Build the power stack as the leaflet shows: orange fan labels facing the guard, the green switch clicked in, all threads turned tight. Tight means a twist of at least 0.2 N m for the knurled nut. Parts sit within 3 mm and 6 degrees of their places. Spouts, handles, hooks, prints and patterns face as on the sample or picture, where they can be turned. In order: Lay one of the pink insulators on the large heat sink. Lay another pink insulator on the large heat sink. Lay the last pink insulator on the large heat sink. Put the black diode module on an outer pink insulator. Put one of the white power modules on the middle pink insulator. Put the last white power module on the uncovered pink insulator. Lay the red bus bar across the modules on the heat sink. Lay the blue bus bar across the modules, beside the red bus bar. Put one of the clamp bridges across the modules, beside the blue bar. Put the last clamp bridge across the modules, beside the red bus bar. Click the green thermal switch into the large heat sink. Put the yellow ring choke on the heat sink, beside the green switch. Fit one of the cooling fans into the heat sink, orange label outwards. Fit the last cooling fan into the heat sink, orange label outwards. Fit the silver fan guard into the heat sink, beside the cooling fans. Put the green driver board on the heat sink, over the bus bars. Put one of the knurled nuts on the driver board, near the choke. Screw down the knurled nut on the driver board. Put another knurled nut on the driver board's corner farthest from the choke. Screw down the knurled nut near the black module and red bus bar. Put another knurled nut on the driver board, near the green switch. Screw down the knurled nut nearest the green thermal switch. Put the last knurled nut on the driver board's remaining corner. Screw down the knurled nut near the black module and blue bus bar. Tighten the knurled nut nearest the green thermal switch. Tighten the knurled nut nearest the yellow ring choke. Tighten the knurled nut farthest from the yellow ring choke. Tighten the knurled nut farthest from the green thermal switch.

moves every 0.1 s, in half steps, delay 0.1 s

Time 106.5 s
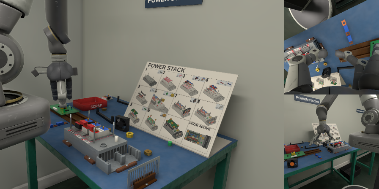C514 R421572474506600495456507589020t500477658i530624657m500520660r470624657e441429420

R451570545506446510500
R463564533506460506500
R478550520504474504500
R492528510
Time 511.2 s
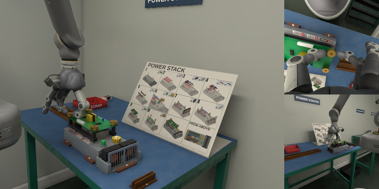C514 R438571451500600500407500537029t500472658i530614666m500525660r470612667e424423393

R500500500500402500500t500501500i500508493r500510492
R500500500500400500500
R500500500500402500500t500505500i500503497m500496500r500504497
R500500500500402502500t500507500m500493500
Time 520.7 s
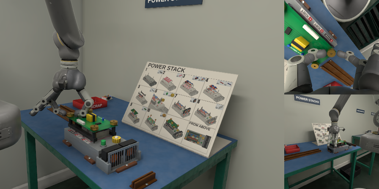C514 R438571451500600500402500482029t500473658i530624657m500525660r470624657e427423392

R500500500500398500500t500507500m500492500
R500500500500406500500t500505498i500498502m500491496r500498502
R500500500500442500500t500512494i500495504m500481489r500494505
Rt500518489i500493506m500471480r500493506
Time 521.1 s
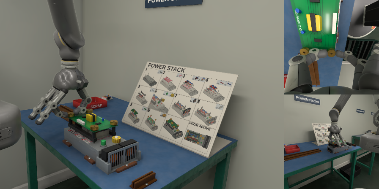C514 R438571451500600500438500421020t500476658i530624658m500520660r470624658e431424390

Rt500520488i500492506m500470479r500492506
Rt500521489i500492506m500469480r500492506
Ri500492506r500492506
Rt500520489i500492505r500492505
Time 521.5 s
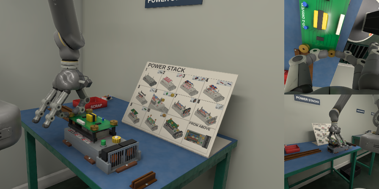C514 R438572451500600500440500420017t500479657i530614666m500519659r470614666e431424390

R498496500i500492505r500492505
R498496498i500492505r500492505
Rt500520488i500492505r500492505
hold
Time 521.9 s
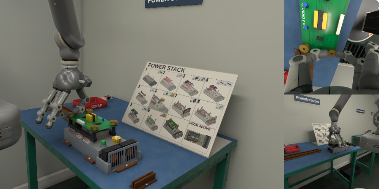C514 R438571451500600500440500420017t500479657i530605672m500519659r470605672e431424390

hold
R498496500500512500500
R498496500500536500500
R500496498500552500500
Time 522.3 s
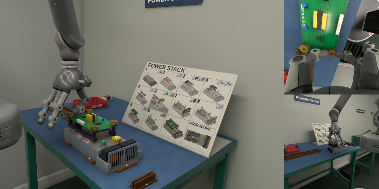C514 R438571451500600500434500425017t500479657i530600675m500519659r470600675e430424390

R500496498500556500500
R498496498500556500500
R498496500500556500500
R500498500500556500500t500519488i500499500m500470480r500499500
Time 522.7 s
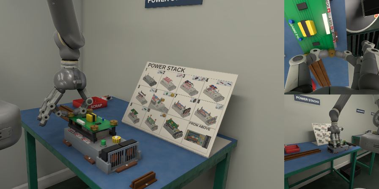C514 R438571451500600500409500459016t500479657i530600675m500519659r470600675e428424391

R500498498500556500500
R498496498500556500500
R498496500500556500500t500519489i500497501m500471481r500497501
R498496500500556500500
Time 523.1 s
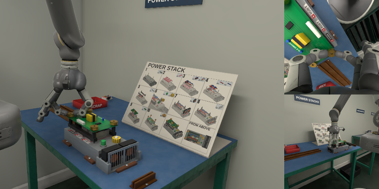C514 R438571451500600500400500502016t500479657i530599675m500519659r470599675e425423392

R500496498500556500500
R500498498500556500500i500498501r500498501
R498496500500554500500
R498496500500556500500
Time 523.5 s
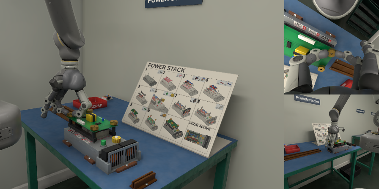C514 R438571451500600500410500544016t500479657i530595676m500519660r470595676e423423393

R500498500500556500500
R500498500500542500500
R498496500500520500500t500518490m500471482
Rt500518489
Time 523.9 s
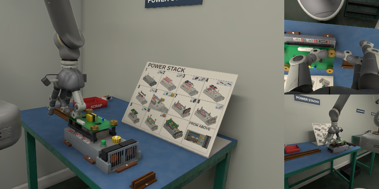C514 R438571451500600500430500572016t500479657i530595676m500519659r470595676e422423394

Rm500472482
hold
R500500500
hold
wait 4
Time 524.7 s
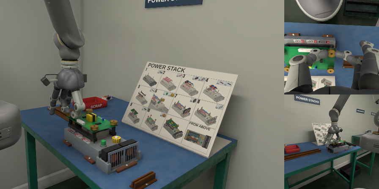C514 R438571451500600500431500572017t500479657i530595676m500519660r470595676e422423394

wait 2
Rt500513493m500479488
Rt500504498m500493497
Rt500499500m500500501
Rt500498500m500501500
Rt500497500m500502500
Rt500496500i500502499m500504499r500502499
Rt500496500i500516492m500504499r500516492
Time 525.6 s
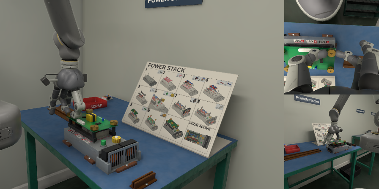C514 R438571451500600500431500572023t500475657i530595676m500522660r470595676e422423394

Ri500519489r500519489
Ri500516490r500516490
Ri500512491r500512491
Ri500512491r500512491
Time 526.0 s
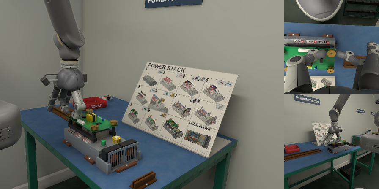C514 R438571451500600500431500572029t500473657i530615665m500525660r470615665e422423394

Ri500510492r500510492
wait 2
Ri500502498r500502498
Rm500500501
R500502500
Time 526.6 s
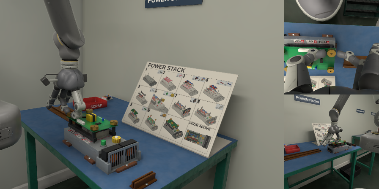C514 R438571451500600500431500572029t500472657i530623659m500525660r470623659e422423394

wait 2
Rt500505501i500502498m500495500r500502498
R500500498t500504501m500496500
R500498498t500506498i500500499m500490495r500500499
Rt500513493i500497502m500479488r500498502
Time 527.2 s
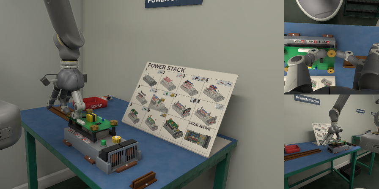C514 R438571451500600500431500572023t500476658i530622659m500522660r470622659e422423394

Rt500519489i500495504m500470480r500495504
Rt500519489i500494505m500470480r500493505
Rt500519490i500495503m500469480r500493505
Ri500496503r500495503
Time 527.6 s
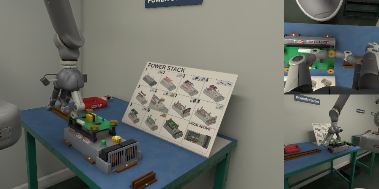C514 R438571451500600500431500572017t500479656i530613667m500519659r470612668e422423394

Rt500519489i500497502r500499500
Ri500494503m500468479
Ri500497502r500504498
R500500500500506500500i500496502
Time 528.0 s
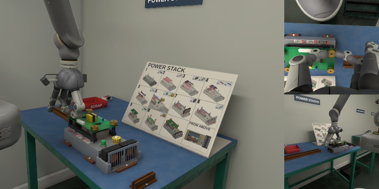C514 R438571451500600500431500572016t500479657i530606671m500519659r470603673e422423393

R500500500500524500500i500495503r500504497
R500500500500542500500i500496502
R500500500500550500500i500496502r500498501
R500500500500548500500m500469479r500496502
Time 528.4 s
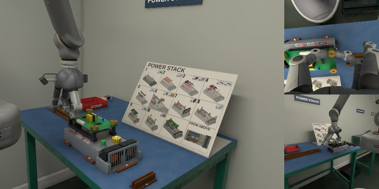C514 R438571451500600500449500586016t500479657i530602673m500519659r470607670e421423394

R500500500500534500500t500518489i500497501r500495503
R502500500500522500500
R502500500502518500500i500497501r500496502
R500500500502518500500i500496502
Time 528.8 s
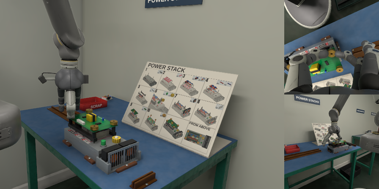C514 R438571451500600500470500596017t500479657i530599675m500519659r470602673e420423394

R500500500500518500500
R500500500500518500500i500497501r500498501
R500500498500518500500
R500500500500496500500
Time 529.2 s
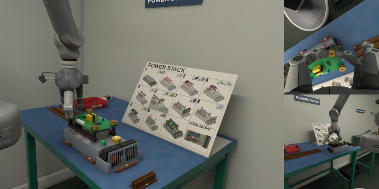C514 R438571451500600500483500598017t500479657i530595676m500519659r470599675e419423394

hold
hold
hold
hold
Rt500513493m500477486r500499500
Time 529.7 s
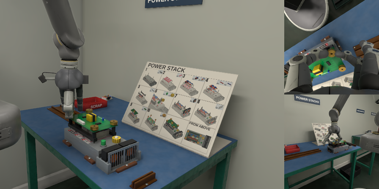C514 R438571451500600500479500598018t500478657i530594676m500520660r470598675e419423394

Rt500504498m500492497
Rt500499500m500501500r500501500
Rt500498500m500502500r500501500
Rt500497500m500503500
Rt500496500m500503500
Rt500496500
Ri500502499r500501499
Ri500515492m500501500r500513492
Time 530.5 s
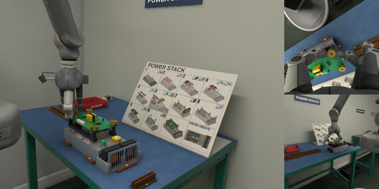C514 R438571451500600500480500598026t500474657i530594676m500524660r470599675e419423394

Rt500499501i500520489m500501500r500516490
Ri500520488r500516489
Ri500516489r500514489
Ri500511491r500511492
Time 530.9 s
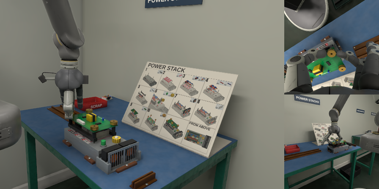C514 R438571451500600500480500598028t500473657i530615665m500525660r470615665e419423394

Ri500507494
Rr500504497
R500500500500492500500i500502498
R502500500500460500500
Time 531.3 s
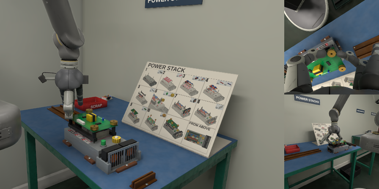C514 R438571451500600500479500598029t500473658i530624658m500525660r470625657e420423394

R502500500500430500500
R502500500500418500500
R500500498498416500500t500505500m500495500
R500500500498414500500t500511500
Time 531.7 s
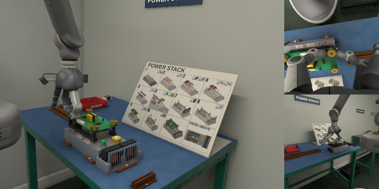C514 R438571451500600500432500573028t500473658i530624657m500525660r470625657e422423394

R500500500500424500500t500510500m500495500
R500500500500456500500t500498500m500498500
Rt500505496i500497503m500486493r500498502
Rt500513491i500494505m500473483r500494505
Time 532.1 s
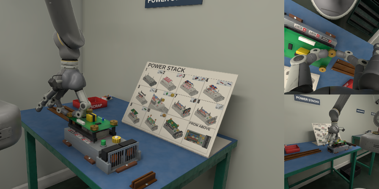C514 R438571450500600500407500536021t500477659i530624657m500522661r470625657e424423393

Rt500520487i500493506m500467477r500491508
R502498500502506500500t500519488i500492506m500469479r500492507
R502498500500528500500t500520489i500492506m500468479r500492506
R502498500500550500500t500520489i500492506r500492506
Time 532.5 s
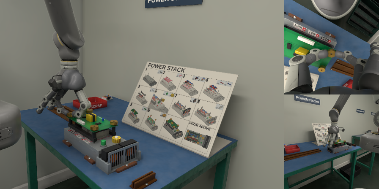C514 R438572451500600500409500541017t500479657i530616664m500519659r470616664e424423393

R502498500500558500500i500492505r500494504
R500498500500560502500i500492505
R500498500500562502500i500492505
R500498500500556500500t500519489i500492505m500469480r500497502
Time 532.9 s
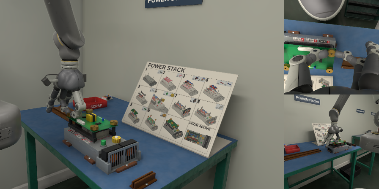C514 R438571451500600500435500576016t500479657i530607670m500518659r470608670e422423394

R500498500500532500500i500492504r500495503
hold
Rt500518489i500495502m500470480r500498501
Ri500496502m500470481r500498501
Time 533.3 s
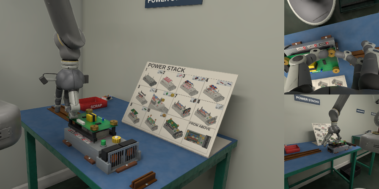C514 R438571451500600500451500587016t500479657i530596675m500519659r470603673e421423394

Rt500513493i500498501m500478488
Rt500504498i500501500m500492497r500501500
Rt500499500i500502499m500500501
Rt500498500i500502499m500501500
Rt500497499m500502499
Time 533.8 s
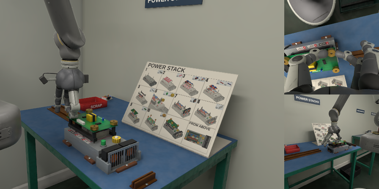C514 R438571451500600500451500587020t500477657i530597675m500520661r470605672e421423394

R500502498500502500500t500496500i500502499m500504499r500502498
Rt500496500i500514492m500504499r500505496
Ri500517490m500504500r500514490
Rt500499501i500516490m500502501r500515490
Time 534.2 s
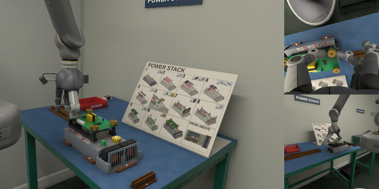C514 R438571451500600500452500588028t500473657i530608669m500525660r470606672e421423394

Ri500514490
Ri500511492r500511491
Ri500508494m500499500
Rr500506494
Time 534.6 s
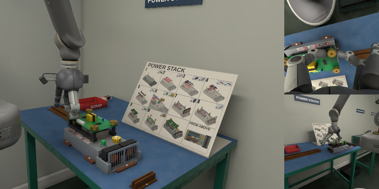C514 R438571451500600500452500588029t500473658i530623658m500525660r470622660e421423394

hold
Ri500501499r500502498
R500498500r500503497
R500490500r500503497
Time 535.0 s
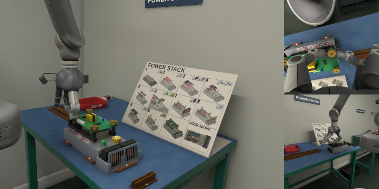C514 R438571451500600500452500588029t500473658i530623658m500525660r470621661e421423394

R502480502t500499500i500502498m500501500r500505496
R508468508r500503497
R518460516
R535472533r500505496
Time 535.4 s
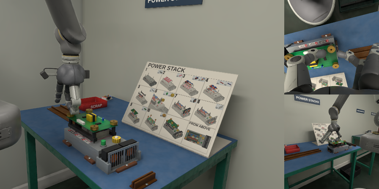C514 R440565453500600500452500588030t500472658i530623659m500526660r470620661e419421390

R549488547r500503497
R551502551
R545508545r500505496
R528512526r500503497
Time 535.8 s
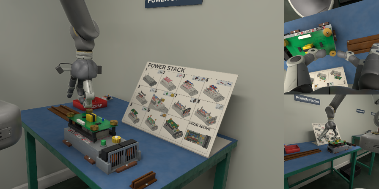C514 R450564463499600499452500588030t500472658i530623659m500526660r470619662e426425398

R512514512
Rr500505496
Rr500503497
hold
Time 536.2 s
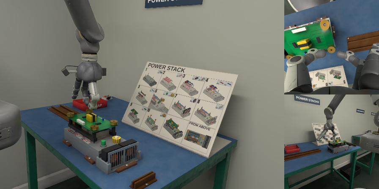C514 R452566465500600500452500588030t500472658i530623659m500526660r470621661e427426400

Rr500505496
Rr500505496
hold
Rr500503497
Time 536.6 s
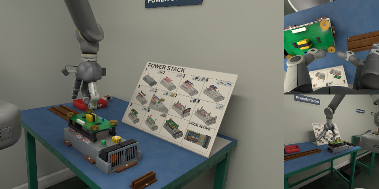C514 R452566464500600500452500588030t500472658i530623659m500526660r470623659e427426399

hold
R500502500t500501500m500499500
R500506500r500501499
R502510498
